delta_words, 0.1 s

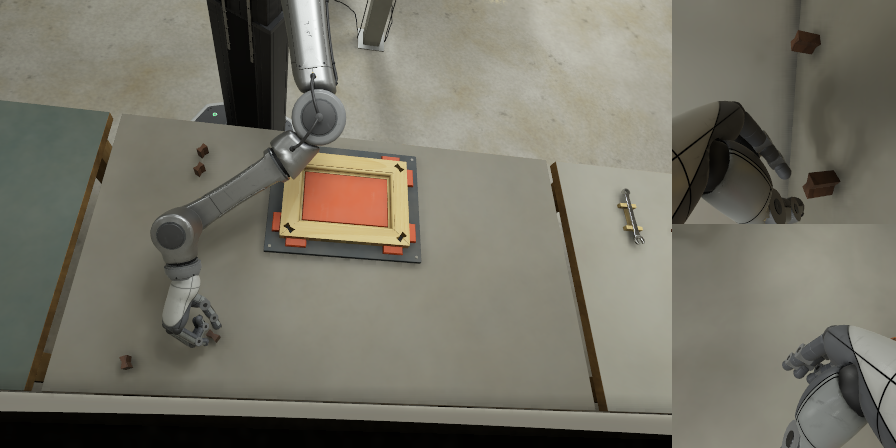R -507 397 482, 54 -17 -82, -84 -2 -55, 104, tips 9 -10 133, 25 112 135, 7 113 135, -11 113 131. L -138 898 130, 58 74 -35, 51 0 86, 11, tips 15 -31 134, 17 -70 136, 7 -47 80, -11 -44 72. Base. Camera 955, 13 91 39, 99 -14 0

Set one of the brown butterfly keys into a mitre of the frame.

R left 1 tipaway 0i500500500m500500500r500500500 L left 1 down 9 near 1 tipaway 0 open 1t500500500i500500500m500500500r500500500 B500500500
